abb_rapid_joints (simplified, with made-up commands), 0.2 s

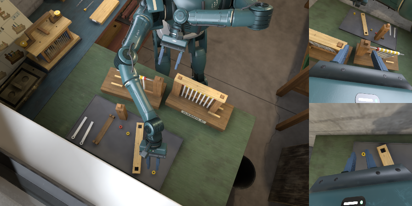R joints 97 34 -116 52 -99 43 54, 735 -364 959, 63 -16 -76, -38 -92 -12, 28. L joints 118 -11 -89 109 -115 78 -82, 327 -203 1101, 63 -40 -66, -52 -86 2, 68. Torso joints 382. Base. Camera 825 -390 1907, -37 10 -92, 22 98 1
T_ROB_R: MoveAbsJ [96.9,34.0,-115.6,52.4,-99.2,43.4,54.1], v10, fine, tool0;
T_ROB_R: g_MoveTo 28.1;
T_ROB_L: MoveAbsJ [118.1,-11.1,-89.3,109.2,-114.8,77.9,-81.6], v10, fine, tool0;
T_ROB_L: g_MoveTo 67.5;
Set_torso [382.3];
Set_base [0.0,0.0,0.0];

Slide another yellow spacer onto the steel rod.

T_ROB_R: MoveAbsJ [92.3,30.9,-117.4,47.9,-104.3,37.0,53.4], v200, fine, tool0;
Set_base [0.1,0.1,0.0];
